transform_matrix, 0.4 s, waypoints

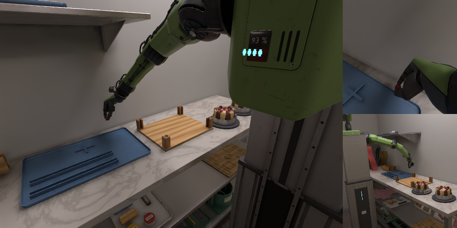R 158 -803 942, 37 7 -93, 18 -98 0, 4, tips 15 33 124, 16 61 125, 6 44 68, -10 42 60. Base. Camera 381 121 1323, -53 -75 -39, -81 59 -3
matrix: 0.912 0.178 0.371 0.158 0.164 -0.984 0.070 -0.803 0.377 -0.003 -0.926 0.942; gripper: 0.004; thumb: 0.015 0.033 0.124; index: 0.016 0.061 0.125; middle: 0.006 0.044 0.068; ring: -0.010 0.042 0.060
base: 0.000 0.000 0.000

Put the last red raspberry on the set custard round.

matrix: 0.913 0.169 0.372 0.156 0.156 -0.986 0.067 -0.803 0.377 -0.003 -0.926 0.943; gripper: 0.000; thumb: 0.016 0.040 0.123; index: 0.017 0.054 0.124; middle: 0.006 0.044 0.067
base: -0.059 0.007 -0.233
